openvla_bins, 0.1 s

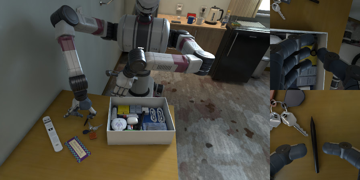R -274 150 885, -7 78 62, -99 -14 8, 21, tips 0 -20 129, 23 101 130, 0 18 131, -23 101 131. L -93 5 827, -44 54 72, -1 -80 60, 8, tips 0 12 145, 23 -11 146, 0 -14 147, -23 -11 146. Camera 726, 6 -78 -62

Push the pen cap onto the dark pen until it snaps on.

128 132 134 128 128 128 42 128 128 128 128 128 128 128 128 128 128 128 128 128 128 128 128 128 128 0 128 128 128 128 128 128 128 128 128 128 128 128
